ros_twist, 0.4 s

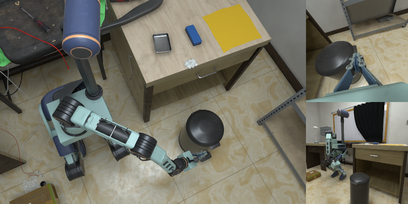R 418 582 439, 0 84 -54, 100 1 0, 0. Camera 508 117 2010, -31 20 -93, 43 90 5

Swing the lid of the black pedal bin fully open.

twist: {linear: {x: 0.001, y: -0.001, z: -0.092}, angular: {x: 0.00, y: 0.00, z: 0.00}}
gripper: {position: 0.000}
